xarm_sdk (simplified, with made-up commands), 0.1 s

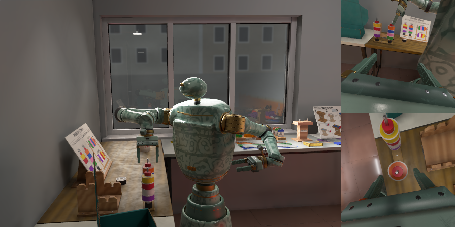R 489 -28 1000, 26 25 -93, 70 -71 1, 81. L 149 285 943, 62 -77 -15, -78 -63 -4, 110. Base. Camera 1376 881 1419, -75 -64 -14, -65 76 -2
right.set_servo_cartesian([488.9, -28.2, 1000.3, 179.7, -20.9, 44.9])
right.set_gripper_position(626)
left.set_servo_cartesian([148.8, 284.9, 942.8, -166.3, -81.1, -64.6])
left.set_gripper_position(850)
base.move(0.0, 0.0, 0.0)

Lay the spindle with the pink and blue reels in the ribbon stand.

right.set_servo_cartesian([472.4, -40.0, 1003.9, 178.1, -25.9, 41.8])
left.set_servo_cartesian([148.4, 284.6, 942.9, -166.1, -81.0, -64.9])
base.move(0.1, -0.1, 0.0)
